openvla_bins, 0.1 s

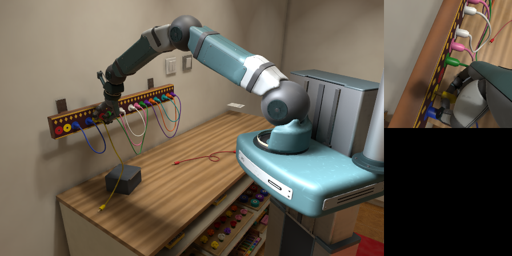R -386 -24 1159, -75 66 10, 47 42 78, 3, tips 19 34 106, 18 58 108, 6 45 63. Base. Camera 1506, 0 -93 -37

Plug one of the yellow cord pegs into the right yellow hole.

127 127 129 128 128 128 2 128 128 128 128 128 128 128 128 127 128 128 128
